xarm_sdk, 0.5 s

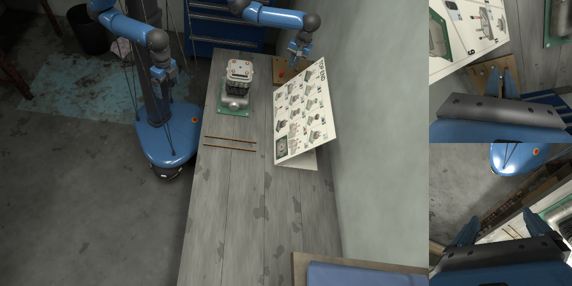R 218 -222 192, 10 0 -99, 0 100 0, 94. L 544 289 163, -2 -1 -100, -99 -11 2, 13. Base. Camera 774 -759 1046, -25 45 -86, 80 59 8
right.set_servo_cartesian([217.7, -221.9, 192.4, 180.0, 5.9, 180.0])
right.set_gripper_position(850)
left.set_servo_cartesian([543.6, 289.1, 162.6, 178.8, -0.2, -83.7])
left.set_gripper_position(118)
base.move(0.0, 0.0, 0.0)

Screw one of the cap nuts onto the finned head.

right.set_servo_cartesian([217.5, -221.7, 192.4, 180.0, 5.9, 179.9])
left.set_servo_cartesian([593.2, 231.9, 212.4, 180.0, 0.0, -74.6])
left.set_gripper_position(3)
base.move(-0.1, 0.0, 0.0)
